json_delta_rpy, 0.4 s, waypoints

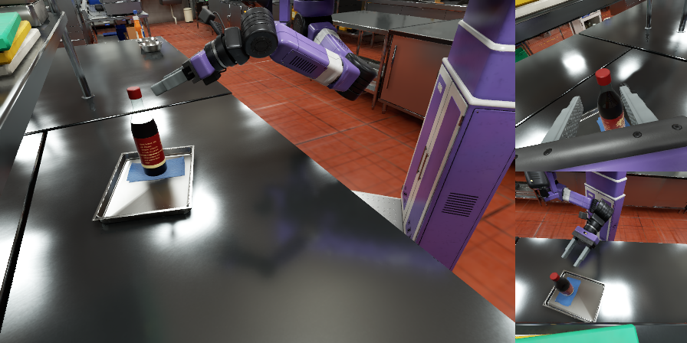R 557 614 860, 89 16 -42, 18 -98 0, 61. Camera 108 1204 1083, 29 -77 -57, -95 -32 -4

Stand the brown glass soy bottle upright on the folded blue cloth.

{"done": true}
